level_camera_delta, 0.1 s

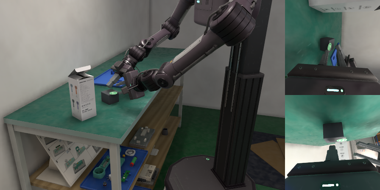R -151 392 1094, -60 56 -57, 69 0 -73, 0. L -96 385 1028, -63 40 67, -28 -92 29, 26. Base. Camera 473, 0 38 93, 100 0 0

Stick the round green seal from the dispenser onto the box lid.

R500500500500500500501 L494517506499500500500
